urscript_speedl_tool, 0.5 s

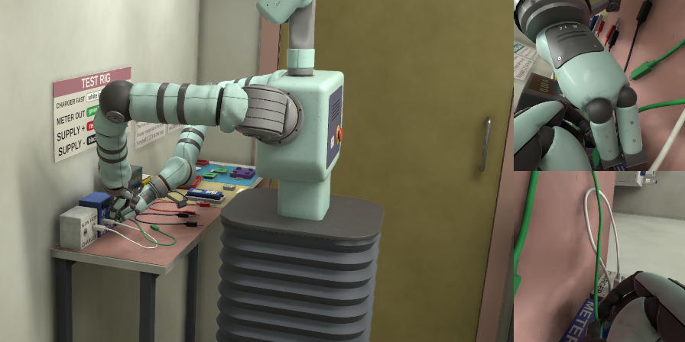R -330 613 1753, -74 65 19, -25 0 -97, 1, tips 16 29 91, 16 49 92, 5 37 63. L -349 615 1761, -30 95 11, -23 4 -97, 6, tips 15 -26 90, 15 -51 91, 6 -38 52. Base. Camera 651, 1 25 97, 100 -6 0

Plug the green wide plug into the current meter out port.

speedl(in_tool([-0.009, -0.002, 0.011, 0.00, 0.00, 0.00]), a=5) # right
rq_move(253) # right
set_thumb([-0.002, 0.002, -0.002]) # right
set_index([0.000, 0.000, 0.000]) # right
set_middle([0.000, 0.000, 0.000]) # right
speedl(in_tool([-0.002, -0.001, 0.000, 0.00, 0.00, 0.00]), a=5) # left
rq_move(255) # left
set_thumb([-0.003, 0.016, 0.008]) # left
set_index([-0.002, -0.014, 0.009]) # left
set_middle([0.000, 0.000, 0.000]) # left
set_base([0.000, 0.000, 0.000])
